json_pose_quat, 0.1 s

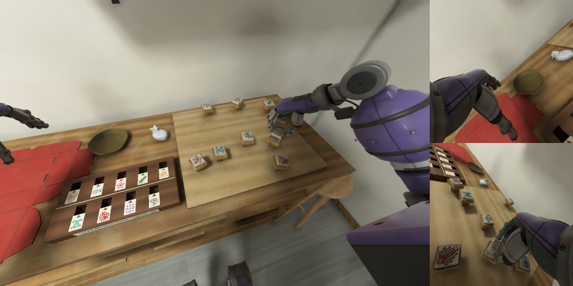R 446 -322 893, -1 0 -100, 82 58 0, 29, tips 15 24 124, 24 67 125, 6 67 125, -10 42 56. L 549 374 953, 0 0 -100, -99 17 0, 96, tips 15 12 123, 21 -106 124, 4 -106 125, -13 -107 122. Base. Head -16 50. Camera 181 -22 1229, 62 -18 -77, -28 -96 0
{"right": {"position": [0.446, -0.322, 0.893], "rotation": [0.003, -0.459, -0.889, 0.000], "gripper": 0.029, "thumb": [0.015, 0.024, 0.124], "index": [0.024, 0.067, 0.125], "middle": [0.006, 0.067, 0.125], "ring": [-0.010, 0.042, 0.056]}, "left": {"position": [0.549, 0.374, 0.953], "rotation": [0.002, 0.644, -0.765, 0.000], "gripper": 0.096, "thumb": [0.015, 0.012, 0.123], "index": [0.021, -0.106, 0.124], "middle": [0.004, -0.106, 0.125], "ring": [-0.013, -0.107, 0.122]}, "base": [0.000, 0.000, 0.000], "head": [-0.286, 0.874]}

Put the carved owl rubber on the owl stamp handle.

{"right": {"position": [0.446, -0.322, 0.891], "rotation": [0.007, -0.459, -0.889, -0.004], "gripper": 0.014, "thumb": [0.017, 0.042, 0.119], "index": [0.023, 0.058, 0.123], "middle": [0.006, 0.058, 0.121], "ring": [-0.010, 0.042, 0.057]}}
